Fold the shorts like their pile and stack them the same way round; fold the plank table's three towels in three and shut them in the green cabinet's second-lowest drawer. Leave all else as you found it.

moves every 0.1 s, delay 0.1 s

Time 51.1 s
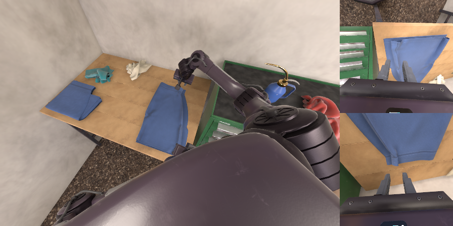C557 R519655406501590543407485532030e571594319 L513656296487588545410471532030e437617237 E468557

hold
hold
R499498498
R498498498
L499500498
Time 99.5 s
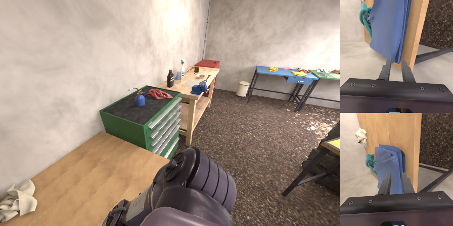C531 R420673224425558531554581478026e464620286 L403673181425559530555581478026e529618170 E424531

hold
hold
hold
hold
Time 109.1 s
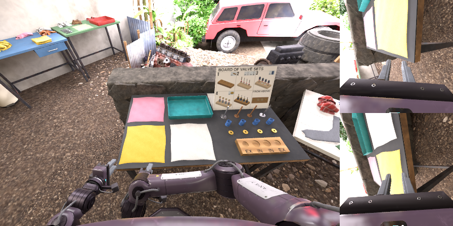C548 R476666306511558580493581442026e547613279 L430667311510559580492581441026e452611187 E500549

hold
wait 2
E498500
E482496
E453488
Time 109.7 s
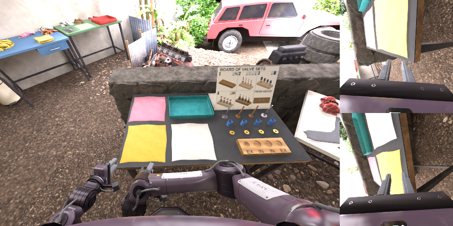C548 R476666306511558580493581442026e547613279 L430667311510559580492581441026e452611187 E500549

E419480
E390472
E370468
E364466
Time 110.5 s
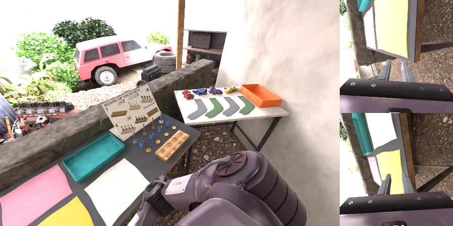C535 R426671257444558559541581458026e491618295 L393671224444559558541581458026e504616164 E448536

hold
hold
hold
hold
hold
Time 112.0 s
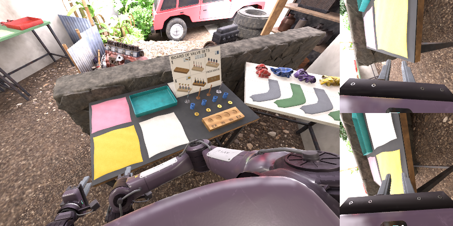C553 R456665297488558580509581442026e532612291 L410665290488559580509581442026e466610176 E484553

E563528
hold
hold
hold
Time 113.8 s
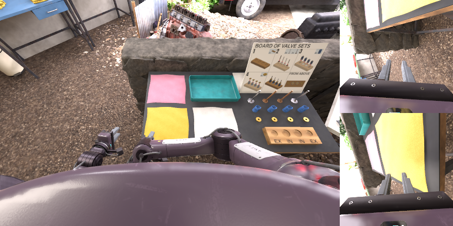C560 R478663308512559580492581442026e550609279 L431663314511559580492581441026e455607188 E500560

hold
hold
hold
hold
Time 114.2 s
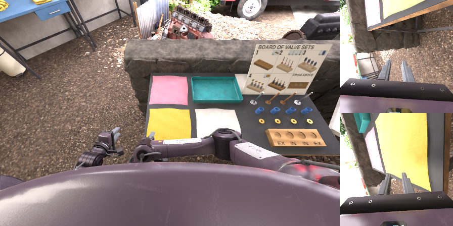C560 R477662309511558580492581442026e548610281 L431663315511559580492581442026e452607190 E500560

hold
hold
hold
hold
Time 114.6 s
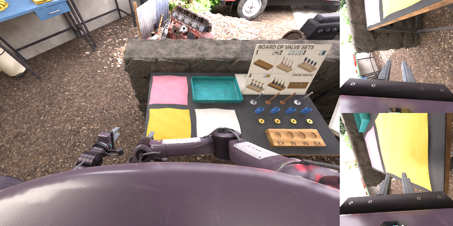C560 R477662309512558580492581442026e548609281 L431663315511559580492581441026e452608190 E500560

hold
hold
hold
Re504494508
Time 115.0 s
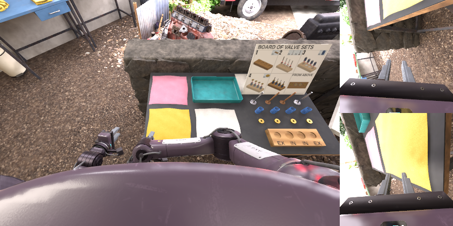C560 R477662309511558580492581442026e547610281 L431663315511559580492581441026e452607190 E500560

Re507491513
Re506491513
Re505492511
Re504492510
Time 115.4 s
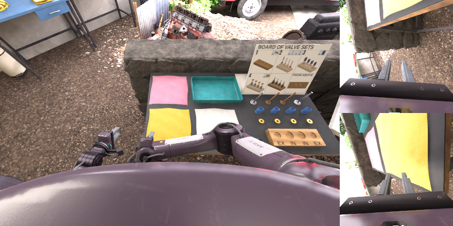C560 R477662309512558580492581442026e549607285 L431663315511559580492581441026e452607190 E500560

Re503492509
Re503492509
Re502492509
hold
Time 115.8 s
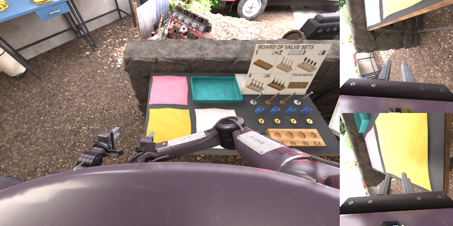C560 R477662309512558580492581442026e551603289 L431663315511559580492581441026e452607190 E500560

R500499499500500500508e499493507 L501499499500500500508
R503500499498500500500e504494506 L504500498498500500500
R509501498495499501500e514499501 L508501497495499501500
R515502498492499501500 L515501496492499501500
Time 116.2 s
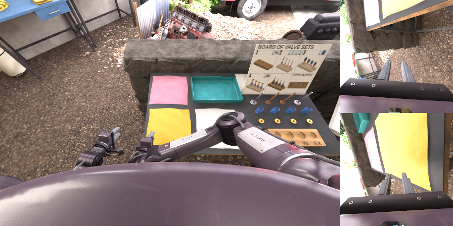C560 R478663309512560579492580440027e552601292 L432663314511561579492579440026e452608190 E500560

R520503497488498501500 L520502495488498501500e505500501
R522503496486498501500 L523502494486498501500e498501500
R524503496485498502500 L524502493485498501500e498502502
R524503496484498502500 L525503493484498502500e502504505
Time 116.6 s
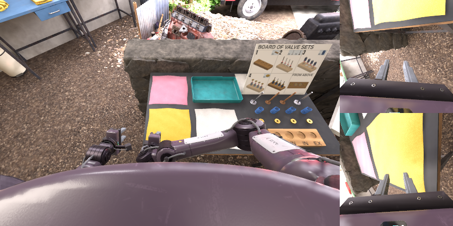C560 R486664307508574566493567426034e565604288 L440664312508575566493567426034e453607190 E500560

R524503496484498501500 L525502493484498502500e499507508
R524503496485497501500 L526502493484497501500e485511511
R524502496485497501500 L526502493484497501500e465516518
R524502496485498501500 L525502492484498501500e449519529
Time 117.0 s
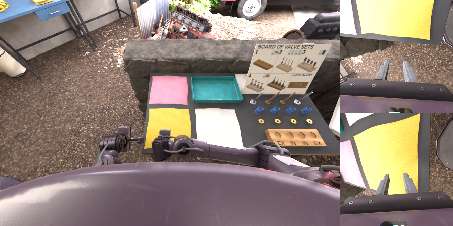C560 R496665306505589546495546411034e581612270 L451666310505589546495546412034e451610193 E500560

R524502496485498501500 L524502491484498501500e444519541
R524501496485498501500 L523502492484497501500e452517549
R525502496485498501500 L523502492484497501500
R525502496485499501500 L523501493485498501500
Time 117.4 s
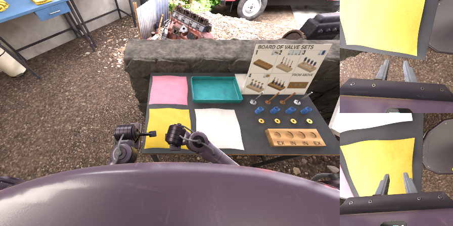C560 R507666305501597523498523403034e578621240 L463667306502597524497524403034e429617210 E500560

R524501496486499500500 L523500493486498501500
R520501496488498500500 L520500494487498501500
R514500497491499500500 L515500496490498501500
R508500498495500500500 L509499497494499500500
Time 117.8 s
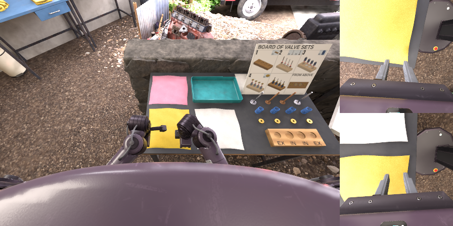C560 R517667303500600503501503400034e559623223 L472667304500600503500503400034e426621226 E500560

R503499499498500500500 L504499498
hold
hold
hold
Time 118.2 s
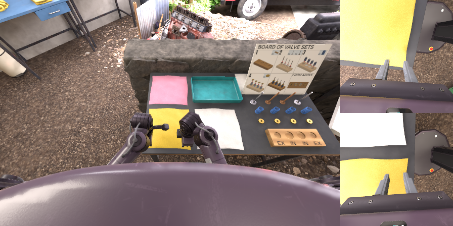C560 R518667303500600500501500400034e554623222 L473667303500600500501500400034e428622228 E500560

hold
hold
R499500500 L499500500
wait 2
R500499499
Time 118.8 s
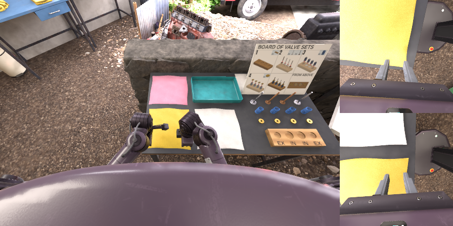C560 R518667303500600500501500400034e555623223 L473667303500600500501500400034e428622228 E500560

R500500498 L500501499
R500503498 L500503498
R500505498 L500504498
R500505497 L500505497
R501505497 L501505497
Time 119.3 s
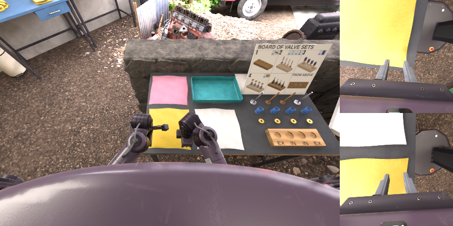C560 R518669303500600500501500400034e555623222 L473668303500600500501500400034e428622228 E500560

R501505497 L501505498
R500505497 L500505498
R500505497 L500505498
R500505498 L500505498
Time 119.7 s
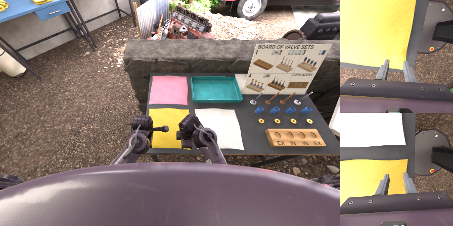C560 R518671302500600500501500400034e557623222 L473671302500600500501500400034e429622226 E500560

R500505498 L500505498
R500504498 L500505497
R501503498
L501501498
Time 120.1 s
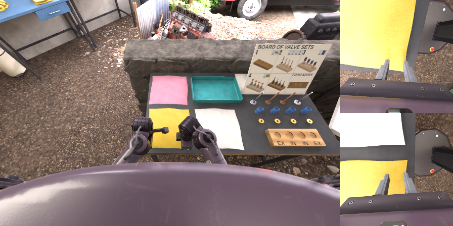C560 R518673301500600500501500400034e558623222 L473674302500600500501500400034e430622225 E500560

R500500499
hold
hold
R500500499 L500500500
R500501499 L500501500
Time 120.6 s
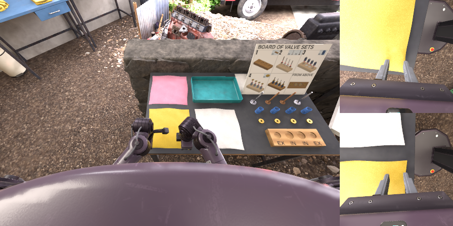C560 R518674301500600500501500400034e558623222 L473674302500600500501500400034e430622225 E500560

L500502499
R500501499 L500503499
R500501499 L500503499
R500501499 L500503499
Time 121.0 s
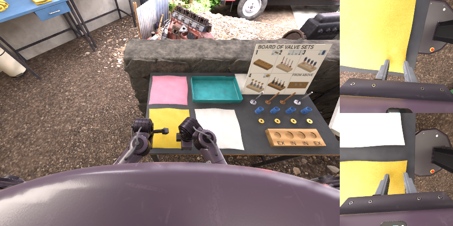C560 R518674301500600500501500400034e559623222 L473675302500600500501500400034e431622225 E500560

L500503499
R500500499 L500502499
R500501499 L500502499
L500502499
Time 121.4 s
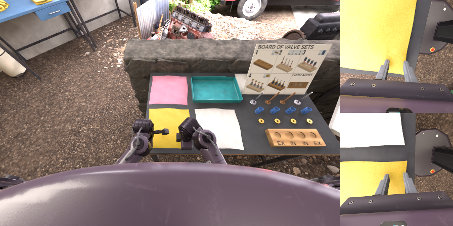C560 R518675301500600500501500400034e559623222 L473676302500600500501500400034e431622224 E500560

L500501500
L500500500
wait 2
R500500500
L500501500
R500501499
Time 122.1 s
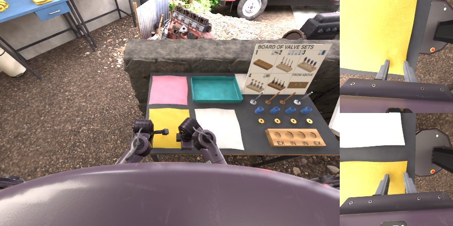C560 R518675301500600500501500400034e559623222 L473677302500600500501500400033e432622224 E500560

L500502499
hold
R500501500
hold
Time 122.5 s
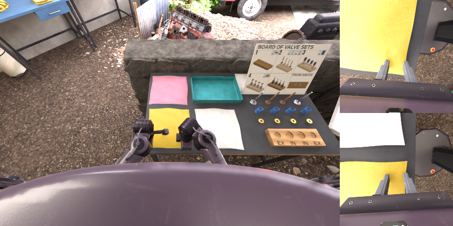C560 R518676301500600500501500400034e559623222 L473677302500600500501500400033e432622224 E500560

R500501499
hold
R500501499
hold
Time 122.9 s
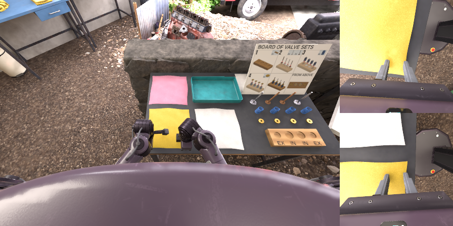C560 R518676301500600500501500400034e559623222 L473677302500600500501500400033e432622224 E500560

R500501500
hold
R500501499
hold
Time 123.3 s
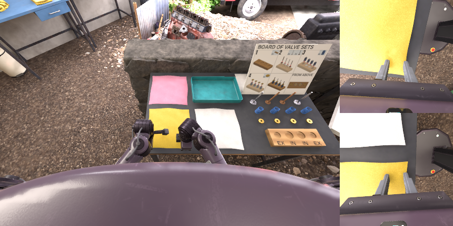C560 R518677301500600500501500400034e560623223 L473677302500600500501500400033e432622224 E500560

R501501499
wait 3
R500502500
hold
hold
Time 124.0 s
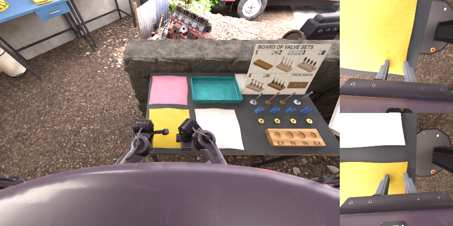C560 R518677301500600500501500400034e560623223 L473677302500600500501500400033e432622224 E500560

L500503499
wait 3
R500502499500500500497 L500503499500500500497
L500502499
hold
hold
R501502499500500500497 L500502499500500500497
hold
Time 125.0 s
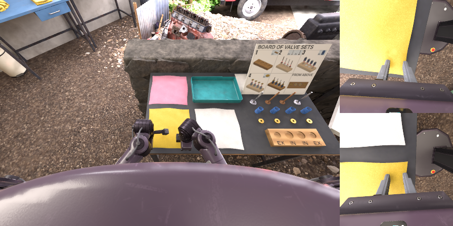C560 R518677301500600500501500400031e560623223 L473677302500600500501500400031e432622224 E500560

R501502500500500500497 L500502499500500500497
hold
R500502500500500500497 L500502499500500500497
hold
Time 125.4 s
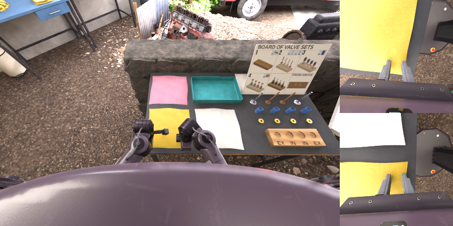C560 R518677301500600500501500400025e560623223 L473677302500600500501500400025e432622225 E500560

R500501499500500500497 L500502499500500500497
hold
R500501499500500500497 L500502499500500500497
hold
